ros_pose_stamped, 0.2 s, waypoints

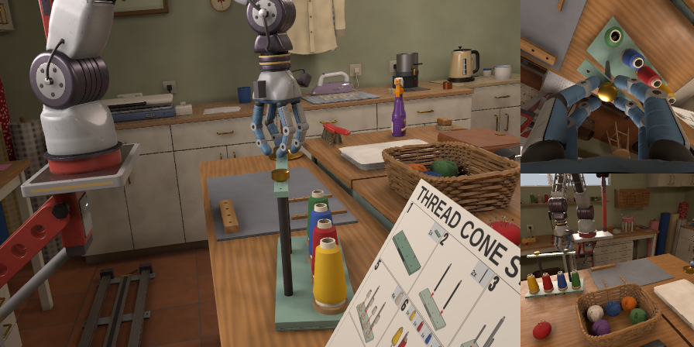R 642 -220 247, 0 0 -100, 57 -82 0, 19, tips 19 -18 146, 18 18 146, -18 18 146, -18 -18 147. Base. Camera 500 -1141 458, 10 96 -27, 99 -13 -8
pose: {position: {x: 0.6422, y: -0.2197, z: 0.2469}, orientation: {x: -0.954, y: -0.301, z: 0.001, w: 0.002}}
gripper: {position: 0.0194}
thumb: {thumb_x: 0.0185, thumb_y: -0.0177, thumb_z: 0.1464}
index: {index_x: 0.0184, index_y: 0.0178, index_z: 0.1465}
middle: {middle_x: -0.0184, middle_y: 0.0179, middle_z: 0.1465}
ring: {ring_x: -0.0184, ring_y: -0.0177, ring_z: 0.1467}
base: {forward: 0.0000, left: 0.0000, turn_left: 0.000}

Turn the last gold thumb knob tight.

pose: {position: {x: 0.6422, y: -0.2197, z: 0.2470}, orientation: {x: -0.836, y: -0.548, z: 0.001, w: 0.001}}
gripper: {position: 0.0197}
thumb: {thumb_x: 0.0186, thumb_y: -0.0172, thumb_z: 0.1468}
index: {index_x: 0.0184, index_y: 0.0177, index_z: 0.1461}
middle: {middle_x: -0.0184, middle_y: 0.0184, middle_z: 0.1465}
ring: {ring_x: -0.0184, ring_y: -0.0181, ring_z: 0.1467}
